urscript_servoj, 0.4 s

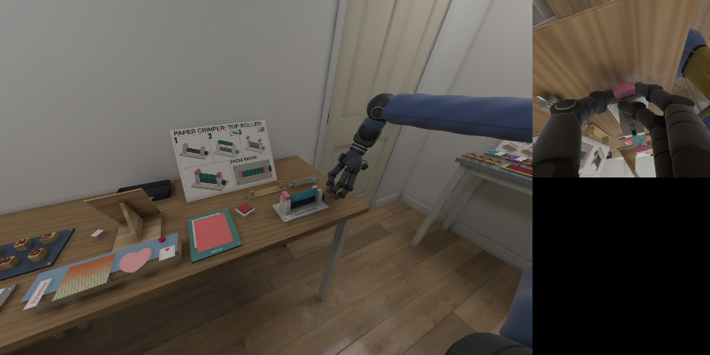R joints 134 68 -132 105 -73 39 -42, 656 -455 40, -7 46 -89, -98 15 15, 15, tips 0 -21 175, 15 29 179, -15 5 171. Torso joints 455. Base. Head -15 31. Camera 141 -31 473, 83 -22 -52, -26 -96 0
servoj([2.3398, 1.1904, -2.2972, 1.8306, -1.2737, 0.6802, -0.7297])
rq_move(230)
set_thumb([0.000, -0.021, 0.175])
set_index([0.015, 0.029, 0.179])
set_middle([-0.015, 0.005, 0.171])
set_torso([0.455])
set_base([0.000, 0.000, 0.0000])
set_head([-0.2655, 0.5416])

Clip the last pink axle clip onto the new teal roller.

servoj([2.3835, 1.1293, -2.2668, 1.8267, -1.3295, 0.7605, -0.6975])
rq_move(254)
set_thumb([0.000, 0.000, 0.166])
set_index([0.015, -0.002, 0.168])
set_middle([-0.015, 0.004, 0.171])
set_torso([0.454])
set_base([0.000, 0.000, 0.0002])
